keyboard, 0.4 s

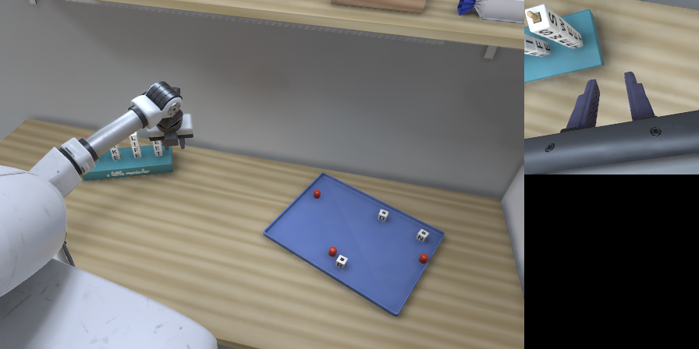R -230 732 905, -7 91 40, 99 0 16, 32. Base. Camera 867, 1 68 73, 100 -2 0

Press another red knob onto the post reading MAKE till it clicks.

> d92 f19 s16
